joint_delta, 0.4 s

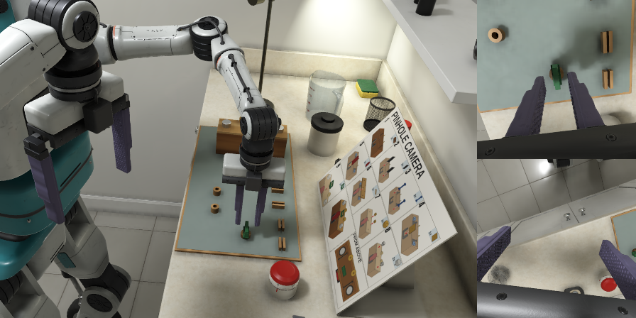R joints 132 48 -87 113 -49 108 -90, 312 -195 332, 0 0 -100, 29 96 0, 128. L joints 99 18 -106 79 101 -79 -21, 520 79 66, 0 0 -100, 98 19 0, 32. Torso joints 361. Base. Camera 612 -649 789, -14 79 -60, 97 23 8

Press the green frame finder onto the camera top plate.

R500500500500500500500500 L470498491498477526504500 B500500500
